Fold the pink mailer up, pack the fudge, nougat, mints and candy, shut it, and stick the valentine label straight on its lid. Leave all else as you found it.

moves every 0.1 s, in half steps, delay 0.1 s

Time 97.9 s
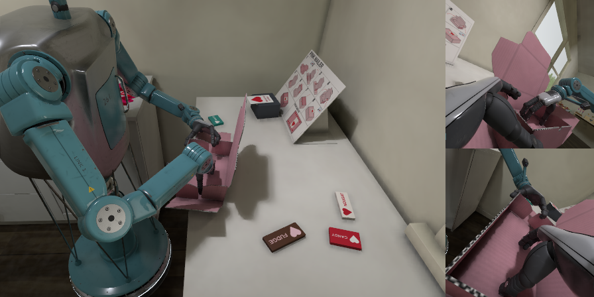C538 R490670424501600501525498597086t514496625i521597625m504597625e443620343 L484657461481517403405521522096t515513622i521401626m509401626e408630532

L505512502t500502499i500492497m496491498
Rt499500499 Lt500503498i500490495m496488497
L505514502t500503498m495489497
R497522497 L503514503t500502499m494491498
L503516503t499501499m493493498
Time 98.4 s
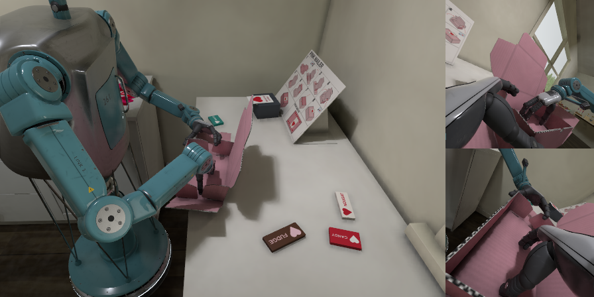C538 R490670424501600501525498597086t514496624i521597625m504597625e443620343 L484657460481517403405522522096t516518620i522390621m511390623e408630531

Rt500500501 Lt499499500i499500500m492498500
Lt499486503i498510503m493507501
L504516505t500471505i498520505m494513502
Lt501468505i498522504m494512502
L505516502t500484503i499509502m494503501
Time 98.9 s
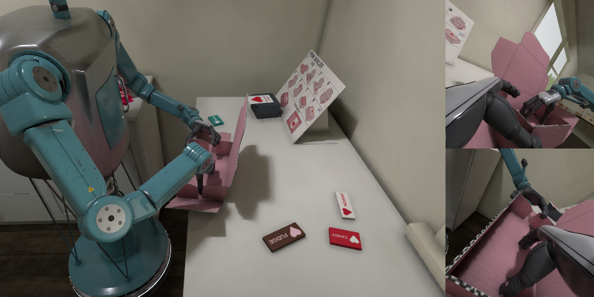C538 R490670424501600501525499597087t514497625i521597625m504600625e443620343 L484658461481517403405521522080t516499624i521408626m509401624e408630531

Rt501500500i500499500m501504500 Lt499488504i500507503m496507502
Rt501509501i500493501m501497500 L506508498t498498503i500499502m496504501
Rt501518501i500488501m501493500 Lt499502501i500497501m496501501
Rt502523501i500487501m501490501 L504508498t499503499i500494499m497498500
Rt502520501i500489501m501491501 Lt499502500i500494499m497497500
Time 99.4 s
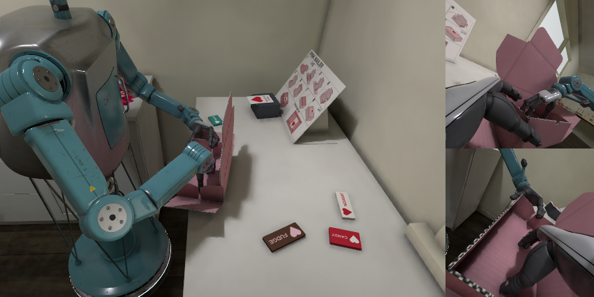C538 R490670424501600500525500597079t514501625i521591626m504598625e443620343 L483658461481516403405520522082t516503626i521407628m507405626e408630531

R496524495t502513501i500495501 L504510498m497499499
Rt501505500i500499500m500497500 Lt499503499i500497498
Rt501502500i500502500m500499500 Li500498499
R495524493t501499500i500503500 L503510501i500499499
Rt501498500i500504500m500501500 Li500500499m497500500
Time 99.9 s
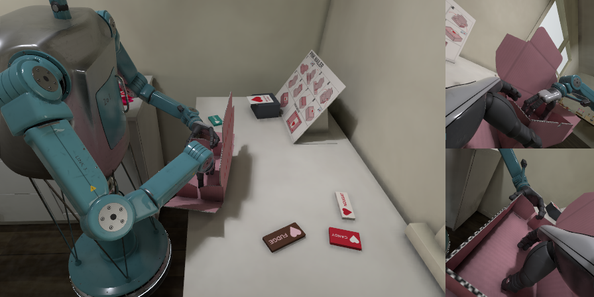C538 R490670424500600500525500597073t514504625i521590626m504594625e444620344 L483659461481516403405520522087t516506624i521404626m508405625e408630531

Rt501497500i500505500
Rt501496499m500501500
R496524495t501495499i501506499m500501500 L504510500i500499500
Rm500501500 L503514501
Rt501495500 L503516501
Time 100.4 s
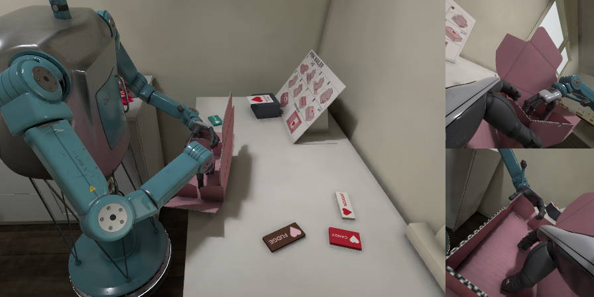C538 R490670424500600500525500597076t514503625i521592626m504595625e444620344 L483659461481516403405521522087t516507624i521404626m508405625e408630531

hold
Rt501496500 L503516501t499500500
hold
L501516502
hold
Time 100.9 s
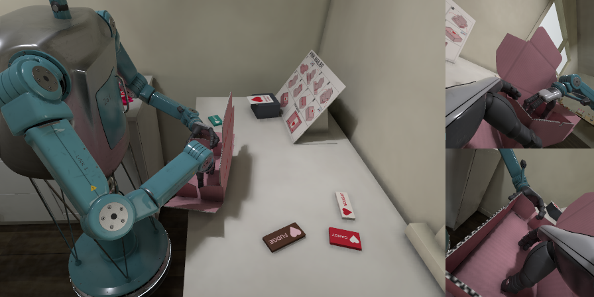C538 R490670425500600499525500597077t514502625i521595625m504594624e444620344 L483660461482516403405522522088t515507624i521404626m509405625e408631530

R496524491 L501516502t500499500
Ri500501500 L503518501
hold
hold
Rm500502501
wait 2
R498480494499504503500t502507500i500488500m500497501
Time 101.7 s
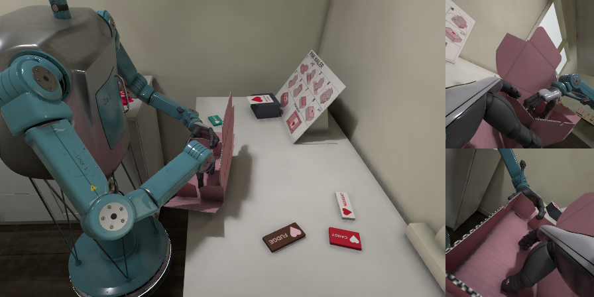C538 R490670425500600499525500597078t514503625i521596625m504594624e444620344 L483660461482517403405522522088t516507624i522404626m510404625e408631530

R500436496499506503500t502522499i499479500m500492501 L503518501
R508396503500508500500t503538495i499472498m501485499
R506394500501508502500t503539490i499473495m501483498
R504422488503506501500t499490500i501503500m500499500
R500466485t498480503i501510502m500499501
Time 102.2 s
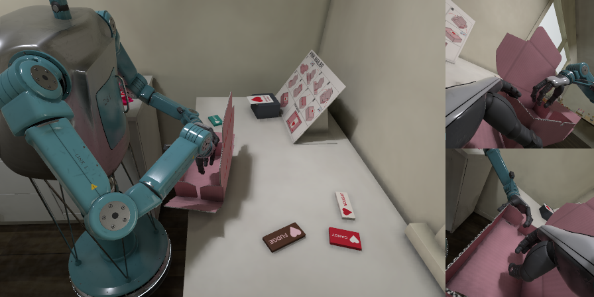C538 R490650424500600499530501595015t517541619i520563623m505578624e448615341 L483660461482517403405523522088t516507624i522404626m510405625e408631530

R501494493t498482504i501509502m500498501 L501518502
Rt499494501i500503501
R502502499i500501500
R497492477504500498500i500501500
R491480447511500495500m500499500
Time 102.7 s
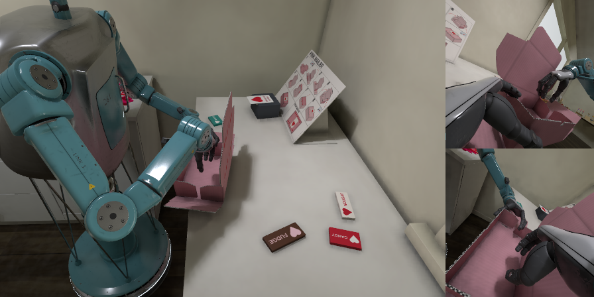C538 R490648422500600500531500595043t515518624i521576626m504577625e448614340 L483660461482517403405523522089t516507624i522404626m511404625e408631530

R487474427516500496500
R485472422516500496500
R483476414516500496500
R480482400517500495500
R477490393522500495500
